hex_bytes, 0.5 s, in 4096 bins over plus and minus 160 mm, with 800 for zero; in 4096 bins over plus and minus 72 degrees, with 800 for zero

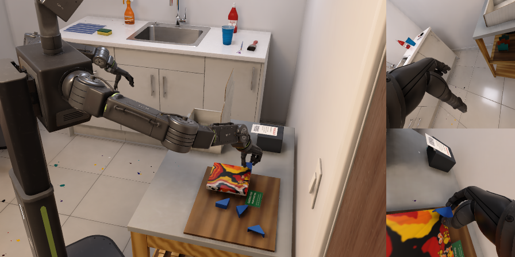R 237 863 1185, -1 100 0, 84 1 55, 26, tips 13 20 104, 20 58 106, 5 59 105, -8 34 53, -18 33 48. L -332 790 1715, 0 100 0, -80 0 -60, 81, tips 13 10 103, 18 -89 104, 3 -90 105, -11 -90 102, -24 -88 86. Base. Camera 1763, 1 51 86, 100 -2 0

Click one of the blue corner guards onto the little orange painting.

82984B8027F7805815B818008008008008008008008008008008008008008008007FF8057FE800800800000800800800800800800800800800800800800800800800800800800
